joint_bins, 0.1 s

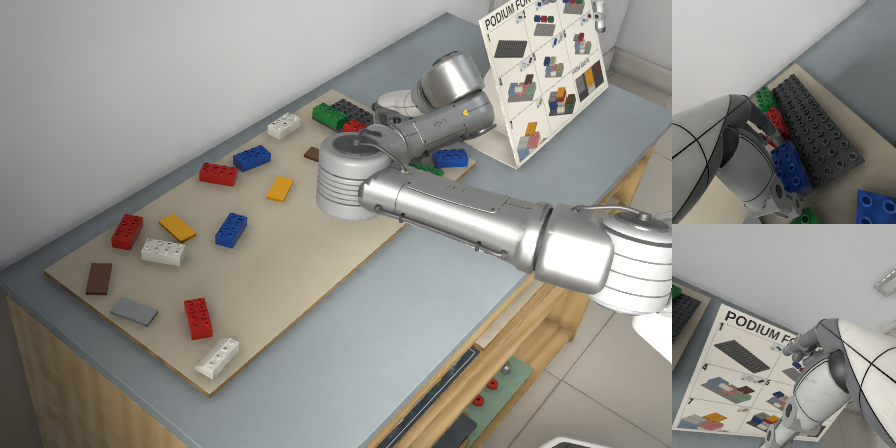R joints 83 60 -40 101 -109 100 -128, 610 -177 299, 0 0 -100, 100 0 0, 104, tips 9 -10 133, 25 112 135, 7 113 135, -11 113 131. L joints 74 46 -76 110 45 -87 98, 692 124 43, 0 0 -100, -96 -29 0, 42, tips 12 -10 134, 16 -88 135, 7 -48 67, -11 -47 60. Torso joints 573. Base. Camera -295 985 979, 60 -45 -66, -54 -84 9

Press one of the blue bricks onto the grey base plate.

128 128 128 128 128 128 128 255 128 128 128 128 128 128 128 128 128 128 128 128 131 129 129 129 131 126 128 122 127 131 128 128 123 128 128 129 131 128 129 130 127 128 128 128
